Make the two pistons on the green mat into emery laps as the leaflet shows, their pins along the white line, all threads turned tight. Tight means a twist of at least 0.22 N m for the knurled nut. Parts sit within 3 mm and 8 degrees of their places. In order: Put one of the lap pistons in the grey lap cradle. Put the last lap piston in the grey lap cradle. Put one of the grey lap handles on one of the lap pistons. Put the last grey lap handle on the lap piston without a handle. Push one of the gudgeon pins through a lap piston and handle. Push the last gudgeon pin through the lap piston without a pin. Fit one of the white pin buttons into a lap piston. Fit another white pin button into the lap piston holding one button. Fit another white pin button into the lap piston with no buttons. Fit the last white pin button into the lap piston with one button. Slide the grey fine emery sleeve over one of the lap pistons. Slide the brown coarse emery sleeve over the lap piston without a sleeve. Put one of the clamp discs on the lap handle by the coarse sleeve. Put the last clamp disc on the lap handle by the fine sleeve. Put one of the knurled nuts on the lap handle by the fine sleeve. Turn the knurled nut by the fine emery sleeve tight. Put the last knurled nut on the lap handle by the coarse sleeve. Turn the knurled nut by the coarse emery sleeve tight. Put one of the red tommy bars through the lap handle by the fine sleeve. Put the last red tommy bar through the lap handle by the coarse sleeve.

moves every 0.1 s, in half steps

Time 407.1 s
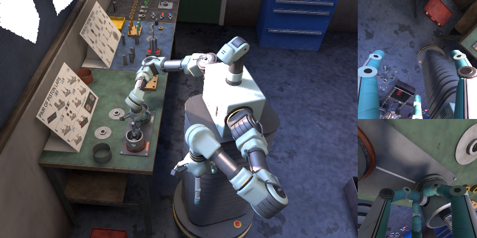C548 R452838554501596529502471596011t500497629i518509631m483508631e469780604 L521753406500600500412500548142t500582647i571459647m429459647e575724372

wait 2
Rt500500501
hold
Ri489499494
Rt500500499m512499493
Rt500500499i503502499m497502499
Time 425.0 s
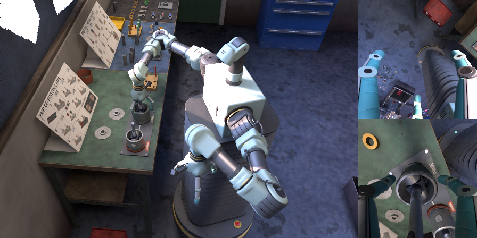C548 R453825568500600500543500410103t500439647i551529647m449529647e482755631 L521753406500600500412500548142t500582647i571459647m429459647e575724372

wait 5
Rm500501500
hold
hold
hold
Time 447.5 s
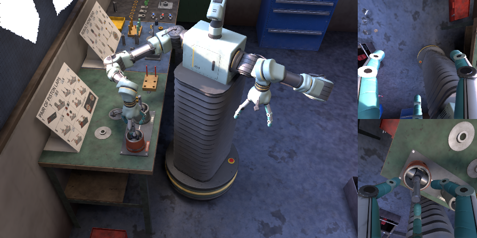C548 R448806519500600498507502600066t500453647i532518640m466520642e422763584 L587753491500600500402500479142t500582647i571459647m429459647e650724500

R452458525500510500500t500512491i496498494m509495489
R420506539500522500500t500511489i497498495m504498494e477510550
R391548551500542498500t500510492i499500499m500500499e476540568
R378570558502564498500t500505500i495497497m503498499e478550575
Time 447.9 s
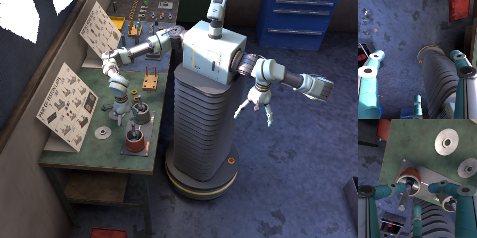C548 R435807525500600498522502598049t500468635i528516634m472516634e419761591 L587753491500600500402500479142t500582647i571459647m429459647e650724500

R373578561502586498500t500496504i499499499m501499499
R375582562502600500500t500498499i500500499
R378588558502602500500t500502494
R382592555502596500500t500504497i497499498m503498498
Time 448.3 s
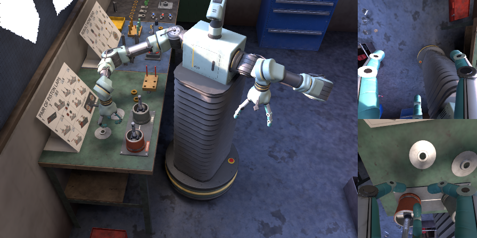C548 R415821534501600500570500572047t500468634i527515632m473515633e416768604 L587753491500600500402500479142t500582647i571459647m429459647e650724500

R400598549500576502500t500505499i492496496m508496496
R420600539500556502500t500501499i501500501m499501500
R447586528500536502500
R472566517500520502500
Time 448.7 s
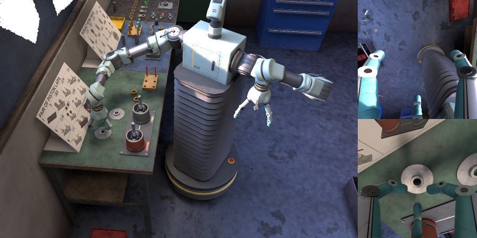C548 R402835540501600500588499547043t500470633i525514632m475515632e416775609 L587753491500600500402500479142t500582647i571459647m429459647e650724500

R490538508500510502500m498501501
hold
hold
hold
hold
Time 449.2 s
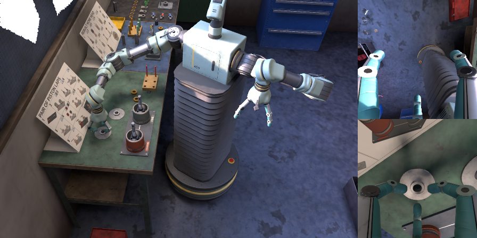C548 R401841540500600500590500544046t500469633i527515633m473516633e417777609 L587753491500600500402500479142t500582647i571459647m429459647e650724500

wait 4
R502496500
hold
hold
R502508500
R502520500
R502534500
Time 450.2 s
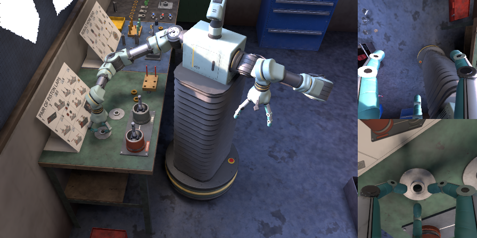C548 R401842540500600500590500544046t500469633i527515633m473516633e418778609 L587753491500600500402500479142t500582647i571459647m429459647e650724500

R502540502
R502536502
R502526502
R502514500
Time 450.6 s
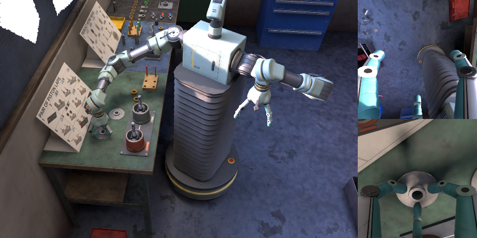C548 R401848540500600500590500544046t500469633i527515633m473516633e419781608 L587753491500600500402500479142t500582647i571459647m429459647e650724500

hold
R502502502
Ri500501500
hold
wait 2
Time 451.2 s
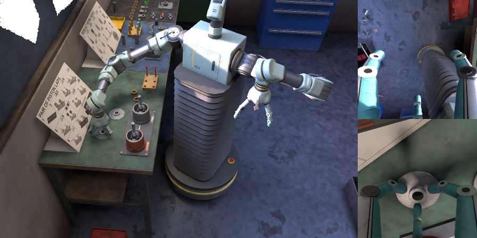C548 R401849540500600500590500544046t500469633i527515632m474516632e419782608 L587753491500600500402500479142t500582647i571459647m429459647e650724500

Rt500503500i496498500m504497500
R499500506
Rt500504500i496498500
Rt500505500i496498500m504498500
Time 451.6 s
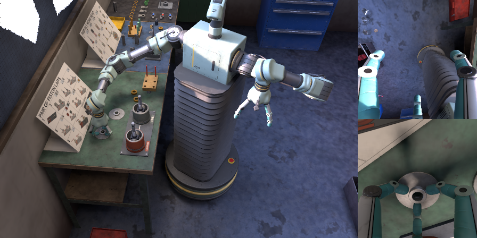C548 R401849540500600500590500544037t500473632i523513632m477513632e419782608 L587753491500600500402500479142t500582647i571459647m429459647e650724500

R501500504i496498500m504498500
Rt500503500
Rt500500501i501500500m499501500
Rt500501498i497498498m503498498
Rt500504497i492496496m508496496
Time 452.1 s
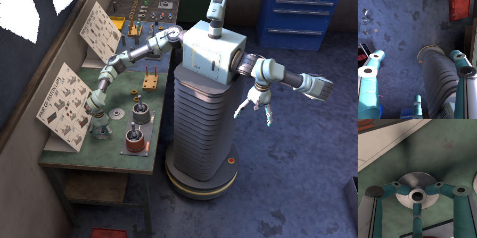C548 R401849540500600500590500544033t500476632i522512632m479512632e419782608 L587753491500600500402500479142t500582647i571459647m429459647e650724500

Rt500506496i489494494m511494494
hold
Ri491495495
R500490502
R500476502
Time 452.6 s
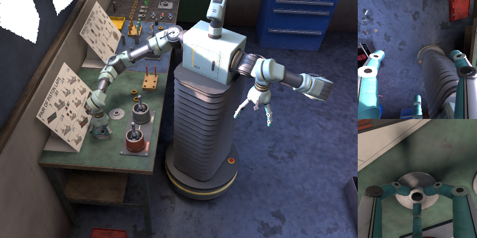C548 R401849540500600500590500544030t500477631i520511631m480511631e419782609 L587753491500600500402500479142t500582647i571459647m429459647e650724500

R500446502500498500500m509495495
R502412500500496500500
R507382497500494500500
R515362497500490500500
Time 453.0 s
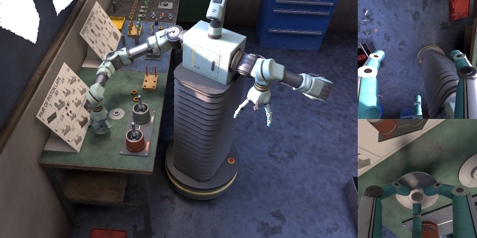C548 R401838540500600500589500545030t500477631i520511631m480511631e417776609 L587753491500600500402500479142t500582647i571459647m429459647e650724500

R526352493500484500500
R541352488500480500500
R559360480500474500500
R581374472500470500500
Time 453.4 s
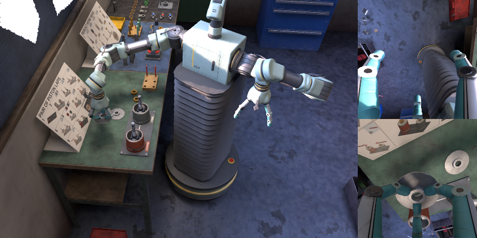C548 R408811538499600499583501556030t500477631i520511631m480511631e414763608 L587753491500600500402500479142t500582647i571459647m429459647e650724500

R604396462500466500500
R621420458500464500500
R633438452500464500500
R637448451502466498500
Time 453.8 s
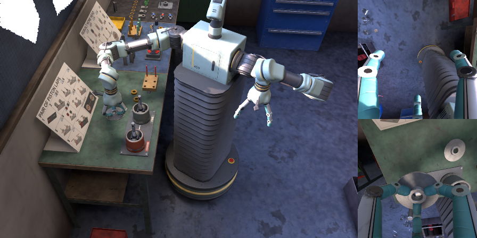C548 R428798530499600499570501571030t500477631i520511631m480511631e415754600 L587753491500600500402500479142t500582647i571459647m429459647e650724500

R641456452502470498500
R641462450500474500500
R636478453500480500500
R623502458500486500500e544502417
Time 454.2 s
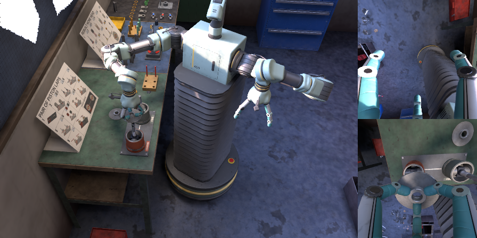C548 R451793521499600500559501581030t500477631i520511631m480511631e420748586 L587753491500600500402500479142t500582647i571459647m429459647e650724500

R596524469500490500500e538524434
R561538482
R530534492498496498500
hold
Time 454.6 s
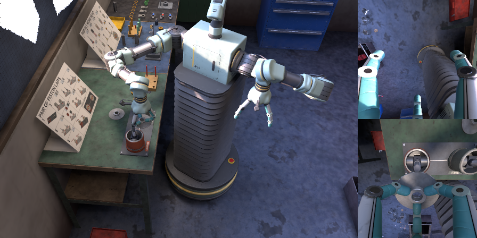C548 R461799518499600500556501583030t500477631i520511631m480511631e425752577 L587753491500600500402500479142t500582647i571459647m429459647e650723500

hold
hold
hold
hold
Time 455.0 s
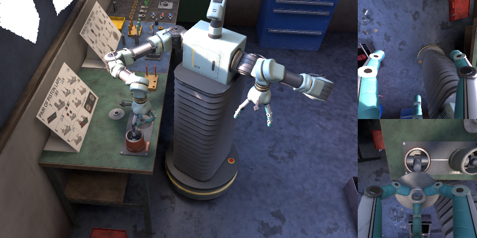C548 R461800518500600499556501583030t500477631i520511631m480511631e425753577 L587753491500600500402500479142t500582647i571459647m429459647e650724500

hold
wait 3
R497498504
hold
R497498504
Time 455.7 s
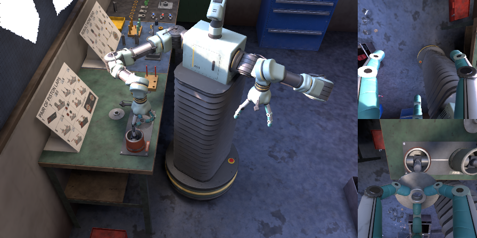C548 R461800518500600499556501583030t500477631i520511631m480511631e425753577 L587753491500600500402500479142t500582647i571459647m429459647e650724500

hold
hold
R491496504
R480498506500500502500
R466498507
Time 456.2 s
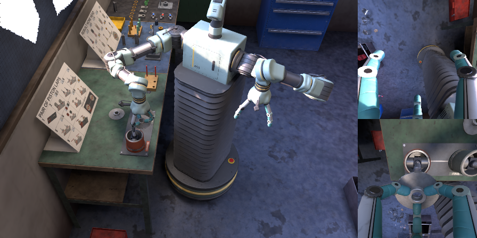C548 R459800518499600499556501583030t500477631i520511631m480511631e425753578 L587753491500600500402500479142t500582647i571459647m429459647e650724500

R456500507
R447500507
R445504507
R458520508
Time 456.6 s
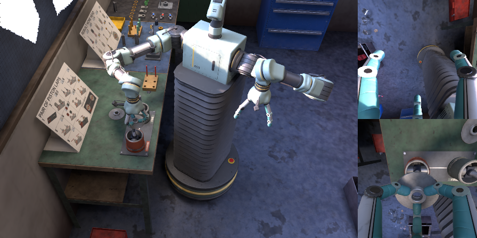C548 R452800519499600499556501583030t500477631i520511631m480511631e423754581 L587753491500600500402500479142t500582647i571459647m429459647e650724500

R474540505
R489558504
R495568503
R499572504
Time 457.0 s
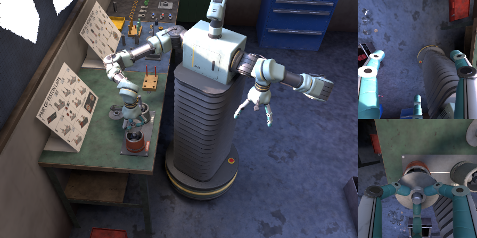C548 R449810519499600499556501583030t500477631i520511631m480511631e423761583 L587753491500600500402500479142t500582647i571459647m429459647e650724500

R499572504
R499568504e514562503
R499562504
R499548504
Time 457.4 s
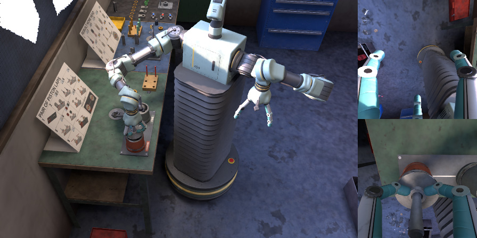C548 R449821519499600499556501583030t500476631i520511631m480511631e424771585 L587753491500600500402500479142t500582647i571459647m429459647e650724500

R499534504
R500518502
hold
hold
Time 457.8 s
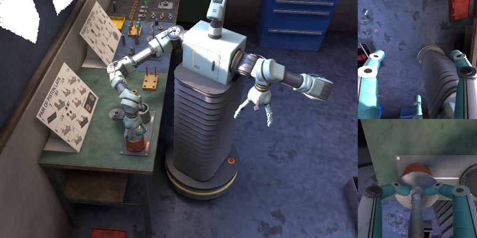C548 R449825519499600499556501583030t500476631i520511631m480511631e425775585 L587753491500600500402500479142t500582647i571459647m429459647e650724500

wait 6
R502500502t500503499i496497498m505497498
Rt500501500i499500500m501500500
Rt500498500i501501500m499501500
Rt500497500i502502500m498501500
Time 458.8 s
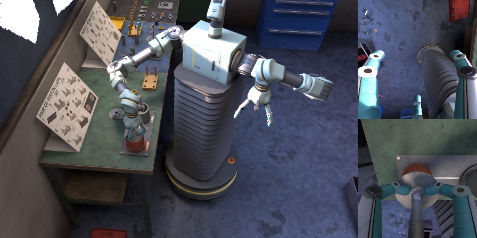C548 R449825519499600499556501583032t500475632i521511631m480511631e425775585 L587753491500600500402500479142t500582647i571459647m429459647e650724500

Rt500496500i503502500m497502500
Rt500495500i505503500m495503500
Rt500495501i505504501m494504501
Ri505504502m494504502
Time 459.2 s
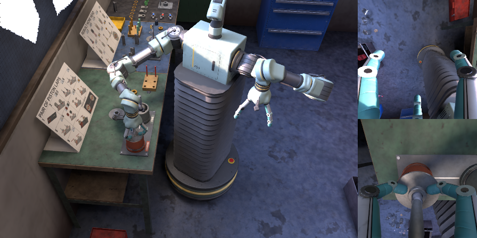C548 R449825519499600499556501583042t500470632i525514631m475513631e425775585 L587753491500600500402500479142t500582647i571459647m429459647e650724500

R499500504i504503502m495504502
Ri504503502m496503502
Rt500499501i502501501m498502501
Rt500502500i496498499m504498499
Rt500505498i492495497m508495497
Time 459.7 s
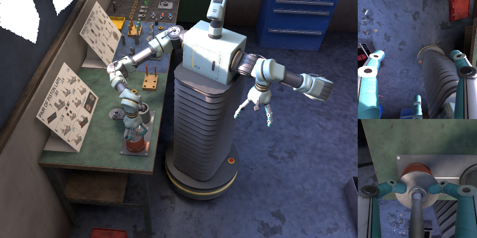C548 R449825519499600499556501583046t500469632i527516632m473516632e425774585 L587753491500600500402500479142t500582647i571459647m429459647e650724500

Rt500507498i491494496m510494496
R499498504i495497498m506497498
R500484502t500496502i506504504m494504504
R500470502t500494502i508505504m491505504
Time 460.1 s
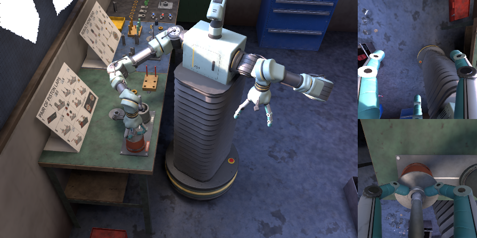C548 R449825519499600499556501583034t500473631i521512630m479512630e425774585 L587753491500600500402500479142t500582647i571459647m429459647e650724500

R500470502i508505503
Ri503501501m497501501
Ri500500499
Rt500501500m501500500
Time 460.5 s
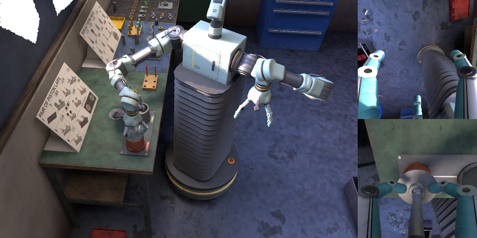C548 R449822519499600499556501583047t500469633i527516632m473516633e424772585 L587753491500600500402500479142t500582647i571459647m429459647e650724500

Rt500501500
R500490502
R499478504
R501462504
R499446504
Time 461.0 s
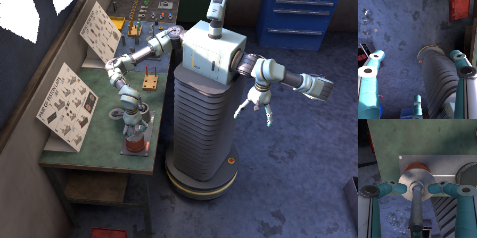C548 R449818519499600499556501583047t500469633i527516632m473516633e424770584 L587753491500600500402500479142t500582647i571459647m429459647e650724500

R500436502
R500430502
R502428502
R501428504
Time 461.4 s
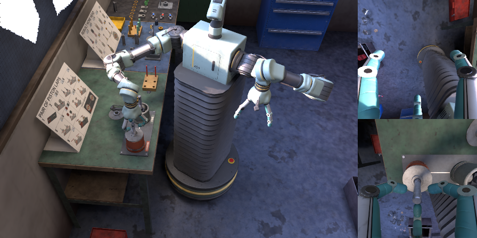C548 R449807519499600499556501583047t500469633i527516632m473516633e423761583 L587753491500600500402500479142t500582647i571459647m429459647e650724500

R501428504
R499430504
R500440502
R500454502
